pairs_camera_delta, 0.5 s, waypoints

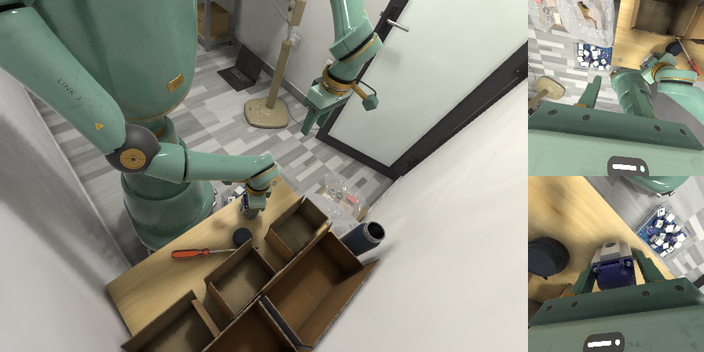R -44 96 775, -19 54 82, -15 -84 52, 68. L 128 -129 615, -20 54 82, -76 45 -48, 50. Base. Camera 1461, 20 -54 -82

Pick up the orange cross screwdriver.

R: position x=+11 y=-33 z=-49 rotation rx=+0.0 ry=-0.1 rz=+0.1 | L: position x=+0 y=+0 z=+0
